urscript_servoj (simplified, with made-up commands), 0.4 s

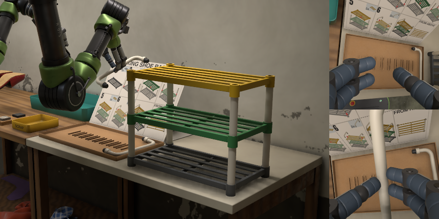R joints -14 6 128 39 -91 117, 518 -35 284, 41 14 -90, -5 -98 -18, 6, tips 0 -13 144, 12 11 145, -12 11 146. L joints 23 6 136 76 -110 110, 473 206 348, 46 -32 -83, -3 -94 35, 21, tips 0 20 146, 12 -19 146, -12 -19 147. Torso joints 652. Base. Camera -713 -1343 541, 73 64 -22, 66 -75 1
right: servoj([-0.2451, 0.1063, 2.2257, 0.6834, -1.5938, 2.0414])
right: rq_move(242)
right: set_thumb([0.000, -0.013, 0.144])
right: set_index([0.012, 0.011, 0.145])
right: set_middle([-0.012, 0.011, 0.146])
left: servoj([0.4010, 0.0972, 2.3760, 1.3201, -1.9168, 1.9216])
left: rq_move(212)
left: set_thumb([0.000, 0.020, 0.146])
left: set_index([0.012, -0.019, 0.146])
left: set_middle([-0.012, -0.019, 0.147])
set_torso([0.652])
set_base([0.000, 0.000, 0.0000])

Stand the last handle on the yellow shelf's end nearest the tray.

right: servoj([0.0055, 0.1903, 2.3784, 0.8561, -1.7962, 2.0232])
right: rq_move(255)
right: set_thumb([0.000, 0.017, 0.126])
right: set_index([0.012, -0.013, 0.133])
right: set_middle([-0.012, -0.014, 0.133])
left: servoj([0.4005, 0.0972, 2.3762, 1.3191, -1.9168, 1.9217])
left: set_index([0.012, -0.019, 0.147])
left: set_middle([-0.012, -0.018, 0.146])
set_base([0.000, 0.000, 0.0001])
